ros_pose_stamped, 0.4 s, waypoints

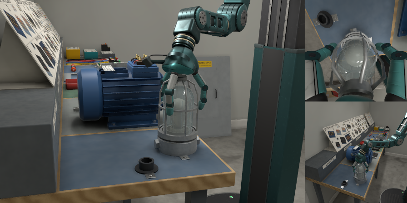R 498 239 134, 1 0 -100, -77 -64 -1, 106, tips 0 -62 153, 53 31 152, -52 30 153. Base. Camera 930 1007 387, -40 -88 -27, -91 41 2
pose: {position: {x: 0.4980, y: 0.2386, z: 0.1336}, orientation: {x: -0.906, y: 0.424, z: -0.006, w: 0.000}}
gripper: {position: 0.1056}
thumb: {thumb_x: 0.0000, thumb_y: -0.0616, thumb_z: 0.1528}
index: {index_x: 0.0534, index_y: 0.0308, index_z: 0.1524}
middle: {middle_x: -0.0520, middle_y: 0.0300, middle_z: 0.1526}
base: {forward: 0.0000, left: 0.0000, turn_left: 0.000}

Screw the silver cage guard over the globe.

pose: {position: {x: 0.4987, y: 0.2402, z: 0.1326}, orientation: {x: -0.914, y: 0.405, z: 0.008, w: -0.021}}
gripper: {position: 0.1099}
thumb: {thumb_x: 0.0000, thumb_y: -0.0644, thumb_z: 0.1528}
index: {index_x: 0.0546, index_y: 0.0320, index_z: 0.1524}
middle: {middle_x: -0.0533, middle_y: 0.0312, middle_z: 0.1526}
